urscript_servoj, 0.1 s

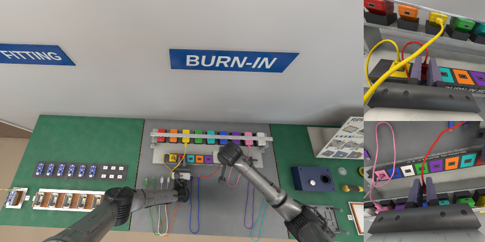R joints 2 31 -40 111 24 -92 47, 318 -187 154, 0 0 -100, 4 100 0, 11. L joints 16 4 -101 53 -71 -84 -48, 331 0 63, 100 -5 -6, -5 -100 0, 15. Torso joints 617. Base. Head 0 69. Camera 216 0 941, 36 0 -93, 0 -100 0
servoj([0.0376, 0.5337, -0.7015, 1.9450, 0.4228, -1.6055, 0.8213]) # right
rq_move(224) # right
servoj([0.2804, 0.0724, -1.7655, 0.9334, -1.2339, -1.4637, -0.8439]) # left
rq_move(214) # left
set_torso([0.617])
set_base([0.000, 0.000, 0.0000])
set_head([-0.0012, 1.1989])

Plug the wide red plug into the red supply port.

servoj([0.0372, 0.5333, -0.7021, 1.9434, 0.4223, -1.6039, 0.8210]) # right
rq_move(254) # right
servoj([0.2791, 0.0715, -1.7664, 0.9309, -1.2356, -1.4654, -0.8432]) # left
rq_move(185) # left
